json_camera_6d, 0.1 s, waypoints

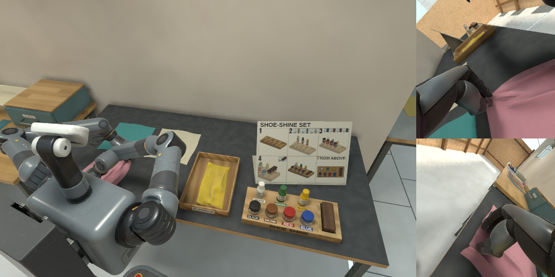R -533 234 1231, 0 74 67, -97 -16 18, 33, tips 17 19 124, 26 69 124, 6 69 124, -13 40 67. L -422 109 1357, 5 77 64, -96 -13 24, 0, tips 17 -33 123, 23 -47 124, 6 -44 123, -14 -43 56. Base. Camera 994, -3 -75 -66
{"right": {"position": [-0.533, 0.234, 1.231], "rotation": [-0.246, 0.651, -0.718, -0.969, -0.162, 0.185], "gripper": 0.033, "thumb": [0.017, 0.019, 0.124], "index": [0.026, 0.069, 0.124], "middle": [0.006, 0.069, 0.124], "ring": [-0.013, 0.040, 0.067]}, "left": {"position": [-0.422, 0.109, 1.357], "rotation": [-0.269, 0.629, -0.729, -0.962, -0.134, 0.240], "gripper": 0.000, "thumb": [0.017, -0.033, 0.123], "index": [0.023, -0.047, 0.124], "middle": [0.006, -0.044, 0.123], "ring": [-0.014, -0.043, 0.056]}, "base": [0.000, 0.000, 0.000]}

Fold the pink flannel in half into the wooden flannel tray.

{"right": {"position": [-0.541, 0.225, 1.232], "rotation": [-0.249, 0.651, -0.717, -0.968, -0.165, 0.187], "gripper": 0.056, "thumb": [0.017, 0.008, 0.124], "index": [0.027, 0.086, 0.124], "middle": [0.006, 0.086, 0.125], "ring": [-0.013, 0.040, 0.067]}, "left": {"position": [-0.422, 0.109, 1.358], "rotation": [-0.279, 0.631, -0.724, -0.959, -0.143, 0.245], "gripper": 0.000, "thumb": [0.021, -0.064, 0.110], "index": [0.022, -0.032, 0.117], "middle": [0.006, -0.033, 0.116], "ring": [-0.013, -0.043, 0.056]}, "base": [0.000, 0.000, 0.000]}
